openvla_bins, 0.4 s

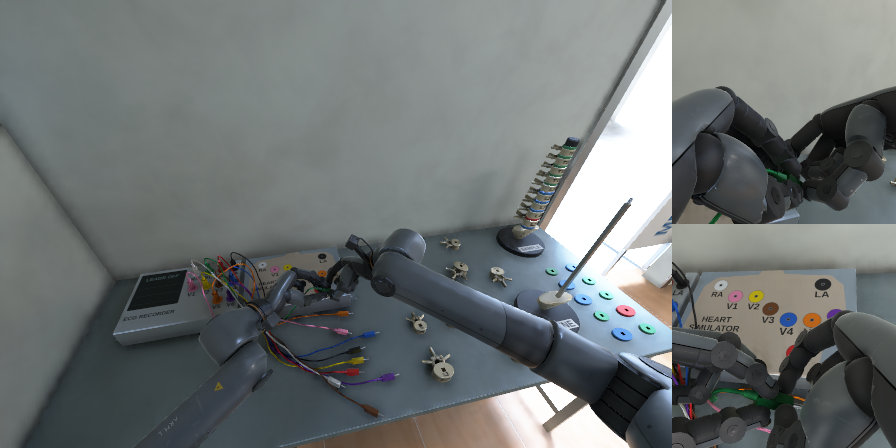R -16 161 648, -61 77 18, -9 -29 95, 0, tips 17 35 107, 25 58 109, 6 45 63, -14 43 57. L -34 151 633, 81 26 53, 11 82 -56, 2, tips 17 -38 123, 24 -58 124, 6 -56 124, -13 -40 62. Base. Camera 668, 0 -80 -61

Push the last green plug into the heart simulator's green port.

127 127 127 128 128 128 13 128 123 128 128 133 129 128 128 128 128 128 128 127 127 127 128 128 128 0 128 128 128 128 129 128 128 128 128 128 128 125 128 128 128
